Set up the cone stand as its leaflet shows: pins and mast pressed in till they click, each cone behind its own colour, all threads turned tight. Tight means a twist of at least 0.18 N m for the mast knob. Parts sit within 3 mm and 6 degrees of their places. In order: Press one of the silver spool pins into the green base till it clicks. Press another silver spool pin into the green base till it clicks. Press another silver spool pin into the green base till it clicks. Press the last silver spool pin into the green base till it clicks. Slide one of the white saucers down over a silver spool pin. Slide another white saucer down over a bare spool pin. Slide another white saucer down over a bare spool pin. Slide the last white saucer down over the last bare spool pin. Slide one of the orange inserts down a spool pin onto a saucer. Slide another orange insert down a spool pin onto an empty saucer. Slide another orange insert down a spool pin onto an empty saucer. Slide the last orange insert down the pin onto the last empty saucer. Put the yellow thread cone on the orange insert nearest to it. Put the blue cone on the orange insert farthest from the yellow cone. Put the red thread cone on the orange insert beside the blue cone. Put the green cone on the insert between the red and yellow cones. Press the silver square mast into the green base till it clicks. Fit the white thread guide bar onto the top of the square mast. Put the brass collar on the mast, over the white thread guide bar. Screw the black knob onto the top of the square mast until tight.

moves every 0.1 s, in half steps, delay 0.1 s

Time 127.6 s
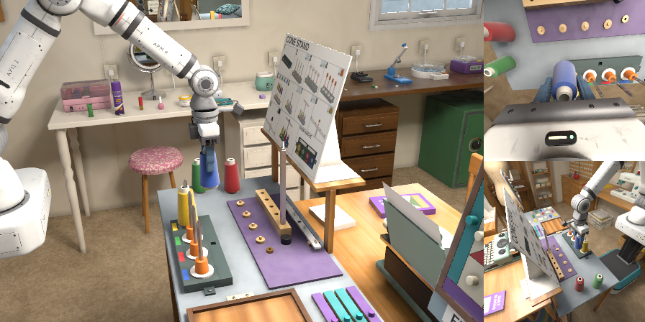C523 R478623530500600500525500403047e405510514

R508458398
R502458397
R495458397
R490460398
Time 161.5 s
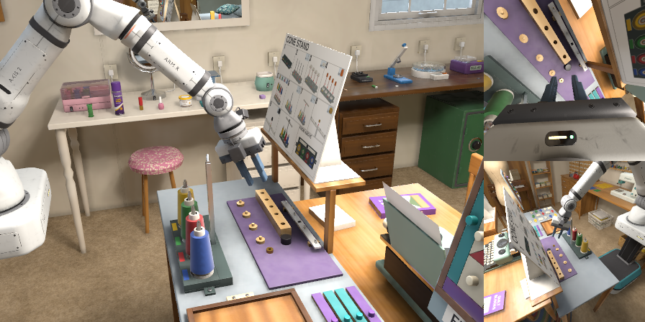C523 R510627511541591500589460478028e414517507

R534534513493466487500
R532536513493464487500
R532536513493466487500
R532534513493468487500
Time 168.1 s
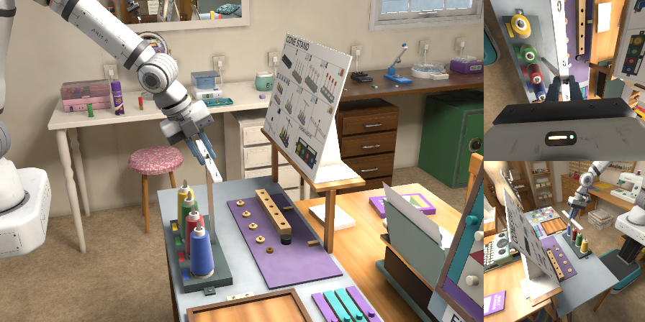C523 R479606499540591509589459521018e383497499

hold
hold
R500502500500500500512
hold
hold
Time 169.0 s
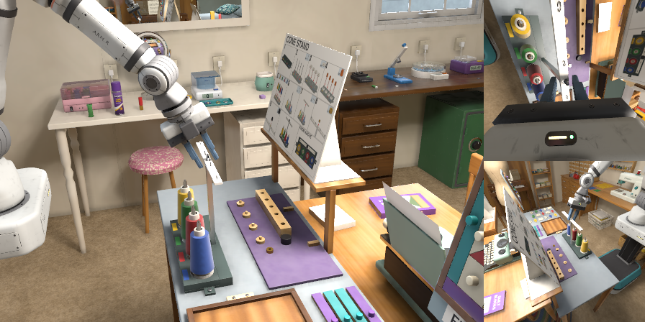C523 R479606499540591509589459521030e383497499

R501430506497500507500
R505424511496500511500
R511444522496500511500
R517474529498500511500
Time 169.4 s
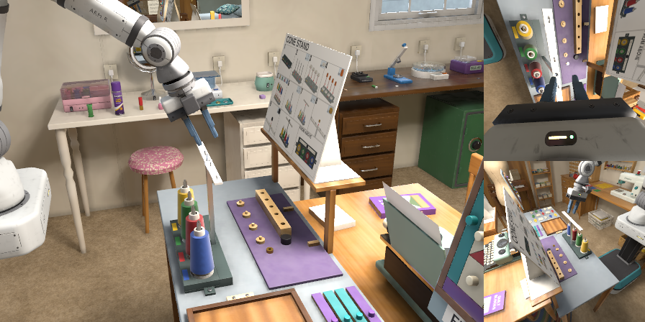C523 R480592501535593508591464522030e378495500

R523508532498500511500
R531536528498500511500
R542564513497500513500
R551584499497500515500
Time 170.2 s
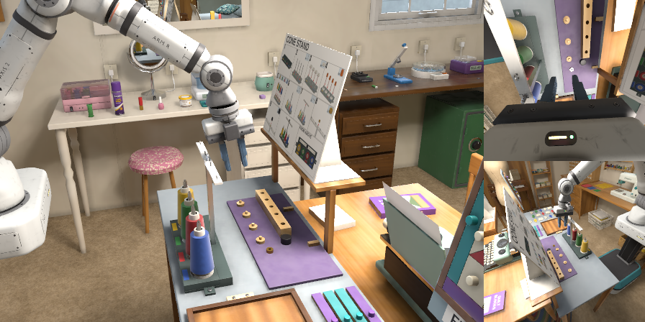C523 R497615503514599503596486523030e406510502

R549596471496500517500
R547596471496500517500
R545596474
R540600477498500502500
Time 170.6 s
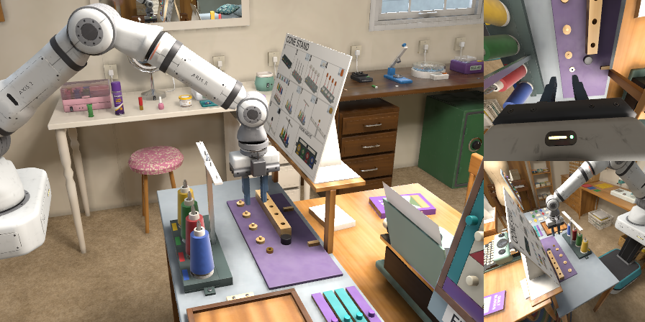C523 R509639496500600500597500523030e429534499

R531596481
R523590485
R514570491
R507548496
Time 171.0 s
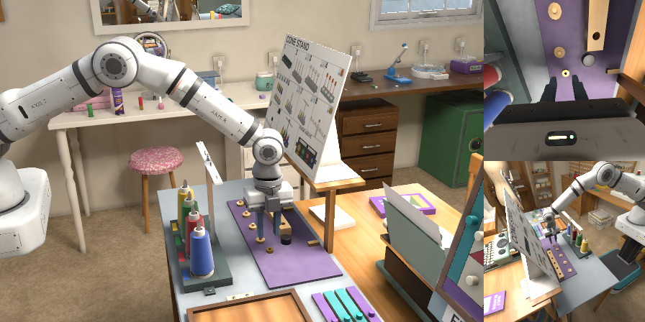C523 R515658492500600500597500523030e438549497

R502522500
hold
hold
hold
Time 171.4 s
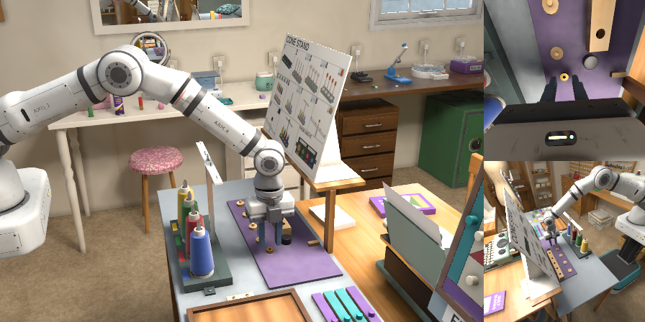C523 R515661492500600500597500523030e438551497

hold
R500518500
R500534500
R500528500
hold
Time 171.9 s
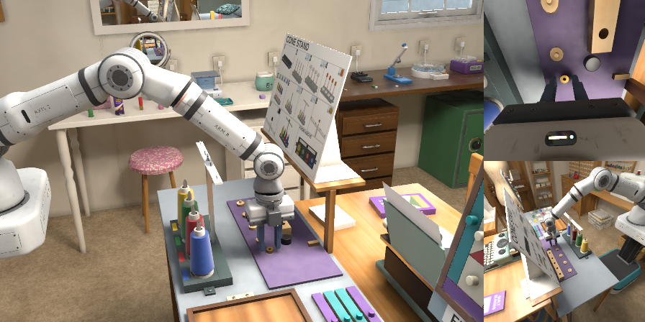C523 R515666492500600500597500523030e440554497

R500498500
hold
R500500500500500500483
hold
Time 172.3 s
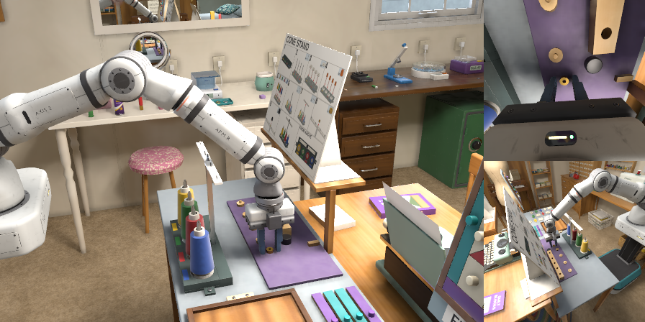C523 R515666492500600500597500523030e440554497

hold
hold
hold
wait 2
R500496500
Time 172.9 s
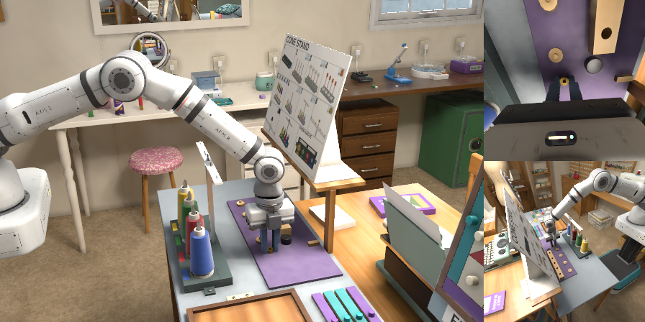C523 R515666492500600500597500523017e440554497

R498488502
R493462506
R487436513
R476416522
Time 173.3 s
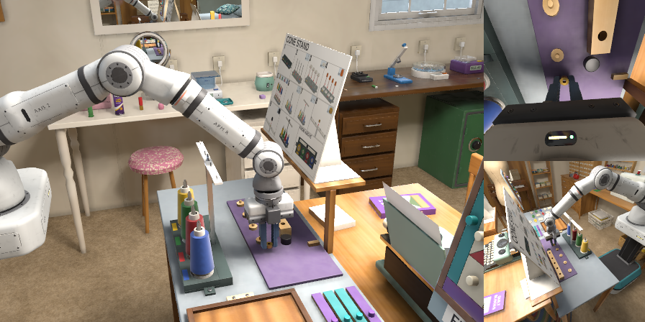C523 R514660493500600500597500523017e439551497

R470410529
R464408533
R461410535
R460410531
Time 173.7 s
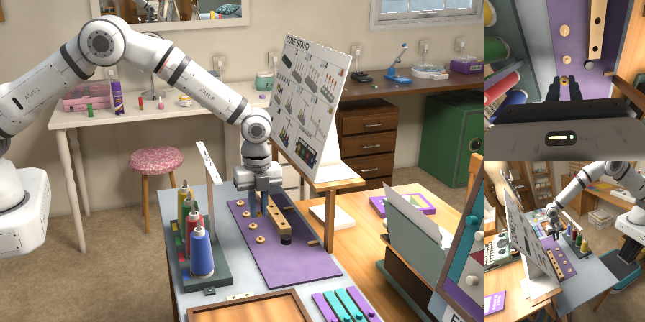C523 R508641500501600500597499523017e430535501

R459408526
R457408518
R455408508
R454408498
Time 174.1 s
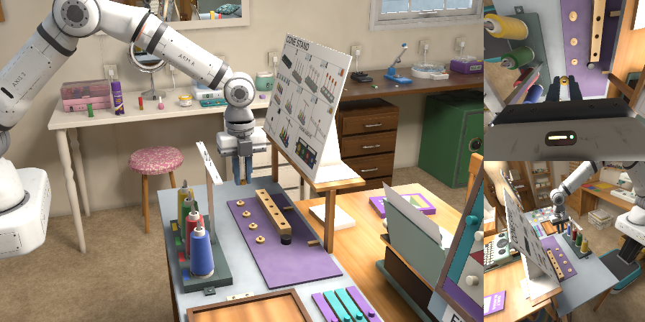C523 R498622505501600500597499523017e418521503

R453408492
R452412486
R453418482
R458434479
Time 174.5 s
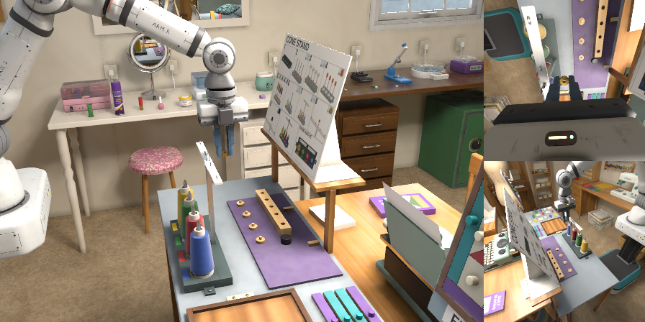C523 R488602503501600500597499523017e404509503

R463456482
R470486486
R477510491
R489526494
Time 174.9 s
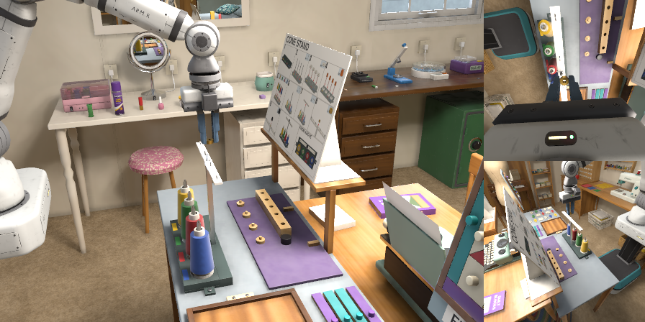C523 R480595499501600500597500523017e395503501

R495530497
R498522498
hold
hold
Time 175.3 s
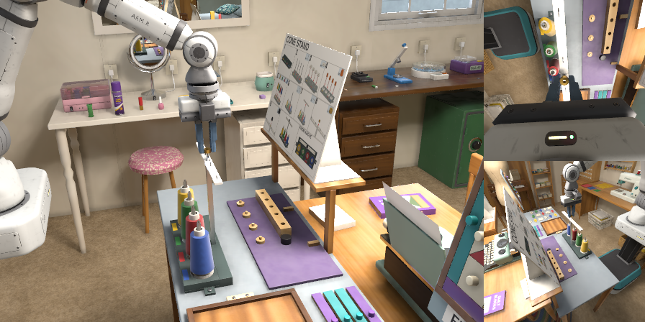C523 R479600499500600500597500523017e395503501

hold
R500502500
R500504500
R500508500
R500510500
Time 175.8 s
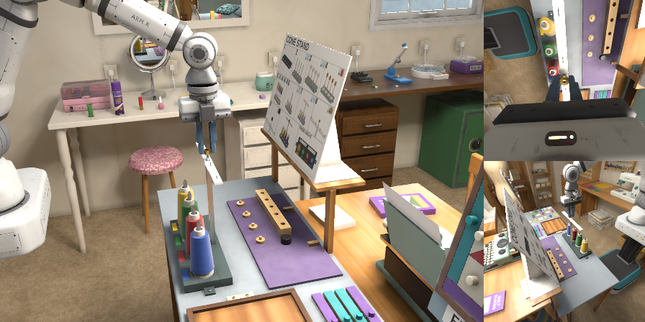C523 R479601499500600500597500523017e395503501

hold
R500502500
hold
hold
R500506500
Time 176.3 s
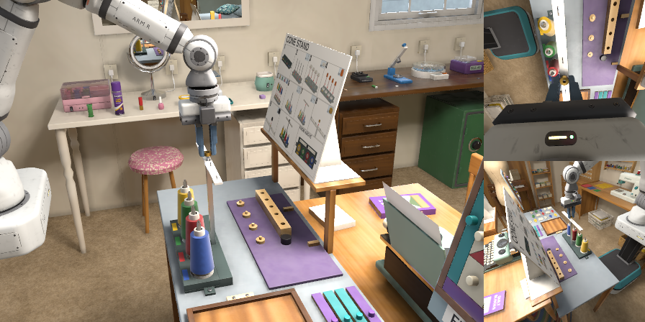C523 R479602499500600500597500523017e396503501

R500514500
R500516500
R500512500
hold
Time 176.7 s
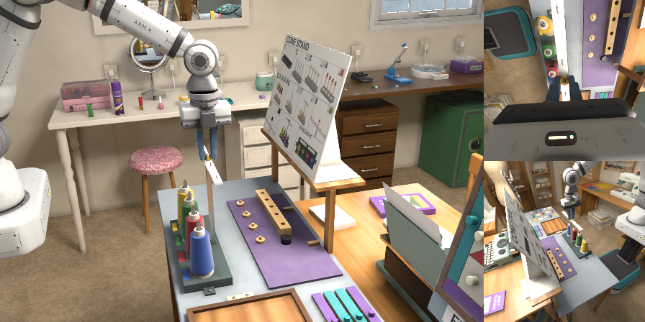C523 R479605499500600500597500523017e397504501

hold
hold
R500500500500500500513
hold
hold
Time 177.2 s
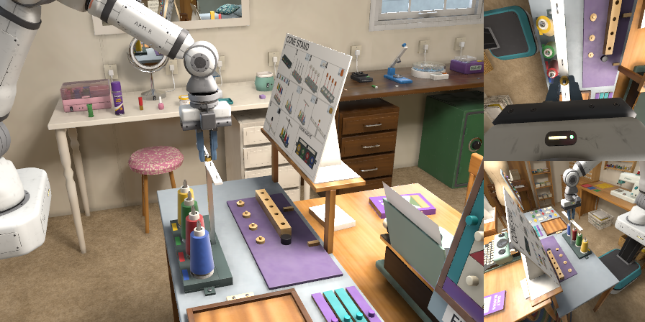C523 R479605499500600500597500523022e397504501

hold
hold
hold
R498490500
R498474500
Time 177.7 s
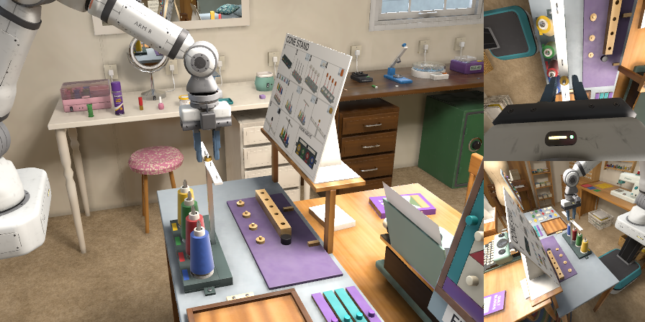C523 R479605499500600500597500523030e397504501

R503456497
R509448496500500498500
R521460491502500498500
R533488484502500498500
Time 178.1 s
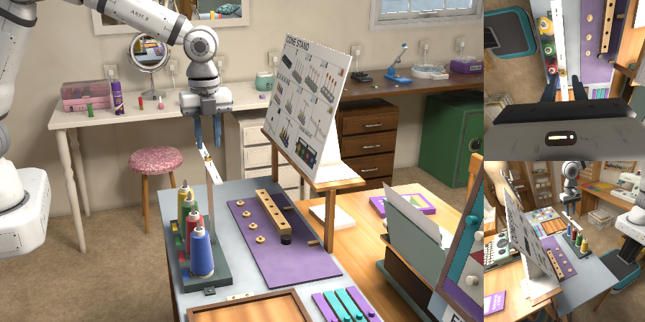C523 R481596498501600500597499523030e395503501

R551524479502500498500
R564556474501500496500
R570576474501500494500
R569586480501500494500
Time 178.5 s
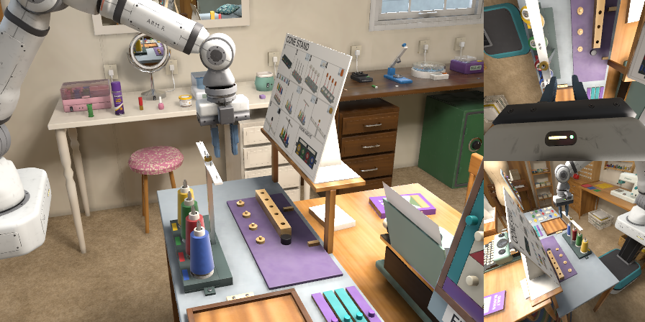C523 R492603493504600501597496523030e403508499

R566592492501500494500
R562596503501500494500
R555598516501500494500
R549598528501500494500
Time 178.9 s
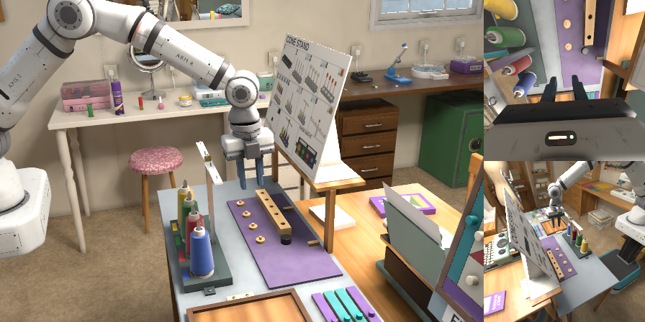C523 R506623492507600502597493523030e418521497

R549598534501500494500
R549598536503500493500
R550596532503500493500
R551590526501500494500
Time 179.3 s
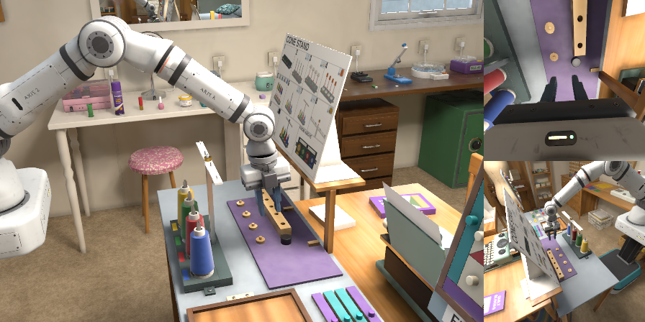C523 R517644499511599503597489523030e430536499

R544574521501500494500
R534554513
R520530506
R509512502
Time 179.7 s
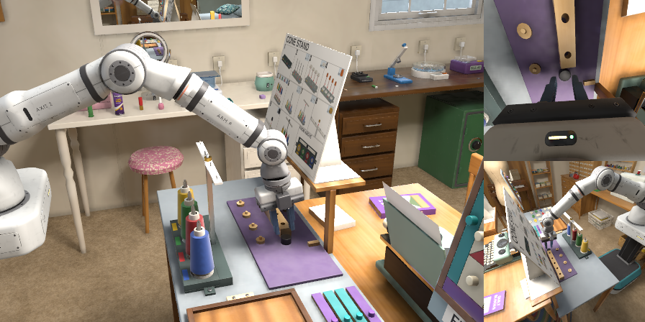C523 R526658502513599503596486523030e439551501

hold
hold
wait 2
R498500500500500500510
hold
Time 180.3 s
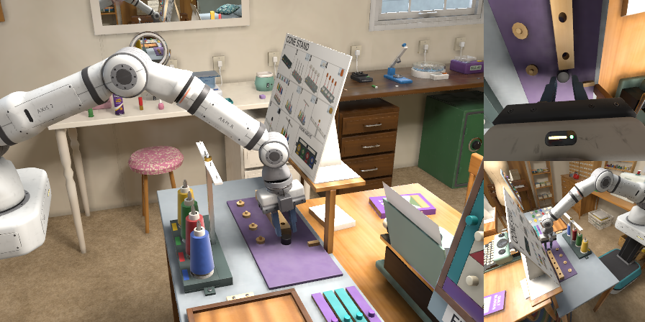C523 R526659502514599503596486523030e439553502

hold
hold
R500506500499500504500
R500522500497500513500
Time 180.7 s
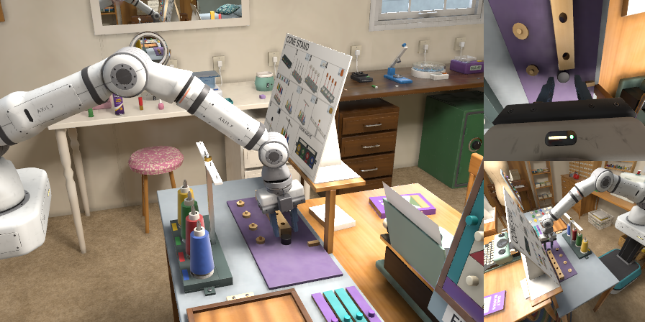C523 R526659502514599503596486523040e439553502

R500530500496500517500
R500530500496500517500
R500518500497500513500
hold
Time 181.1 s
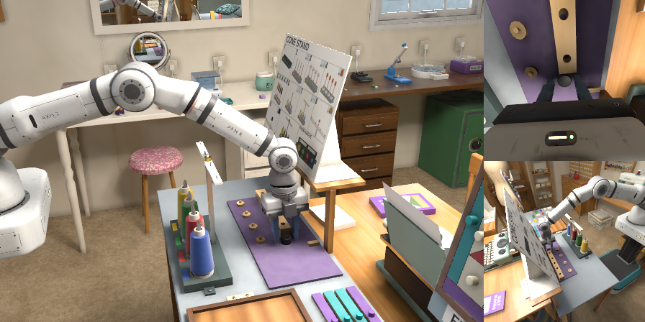C523 R526664502503600501597497523040e443563502

hold
hold
R500500500
R500500500500500500460
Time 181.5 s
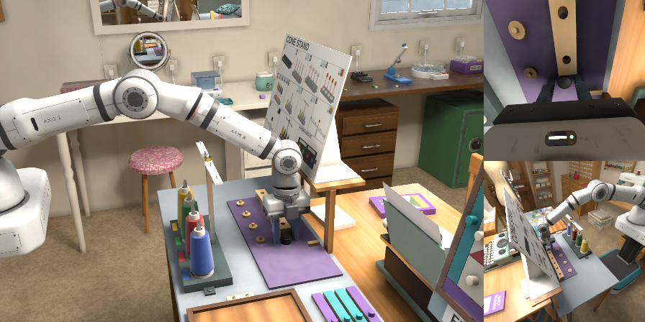C523 R526665502500600500597500523040e444565503

hold
hold
hold
hold
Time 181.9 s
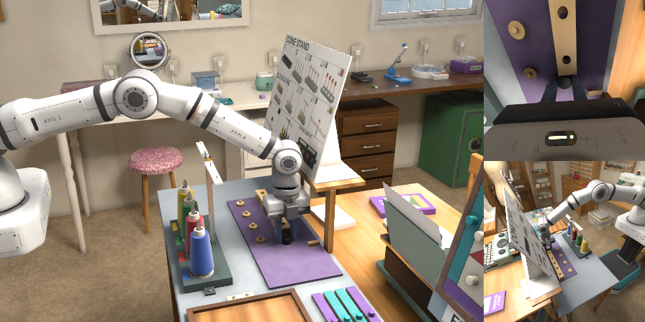C523 R526665502500600500597500523027e444566503

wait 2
R500496500
R500490500500500498500
R500482500502500491500
R498476500503500485500
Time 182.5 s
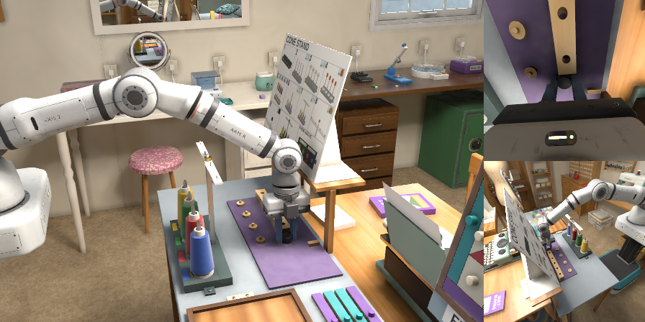C523 R527664502501600500597499523027e443565503

R498474498504500483500
R498472498504498483500
R487464497502490489500
R470452494500482498500
